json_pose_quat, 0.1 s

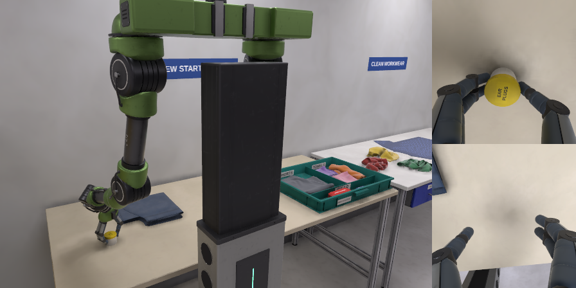R 427 -294 150, 8 2 -100, -11 -99 -3, 105, tips 0 -62 145, 12 60 147, -12 60 147. L 500 257 30, 0 0 -100, 37 -93 0, 44, tips 0 30 145, 12 -31 146, -12 -31 146. Base. Camera -787 509 815, 82 -51 -28, -53 -85 0
{"right": {"position": [0.427, -0.294, 0.150], "rotation": [0.013, -0.998, 0.053, -0.041], "gripper": 0.105, "thumb": [0.000, -0.062, 0.145], "index": [0.012, 0.060, 0.147], "middle": [-0.012, 0.060, 0.147]}, "left": {"position": [0.500, 0.257, 0.030], "rotation": [0.002, -0.982, -0.190, -0.001], "gripper": 0.044, "thumb": [0.000, 0.030, 0.145], "index": [0.012, -0.031, 0.146], "middle": [-0.012, -0.031, 0.146]}, "base": [0.000, 0.000, 0.000]}

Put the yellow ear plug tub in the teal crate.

{"right": {"position": [0.427, -0.295, 0.150]}, "left": {"position": [0.499, 0.257, 0.032], "gripper": 0.029, "thumb": [0.000, 0.025, 0.143], "index": [0.012, -0.027, 0.145], "middle": [-0.012, -0.026, 0.146]}}
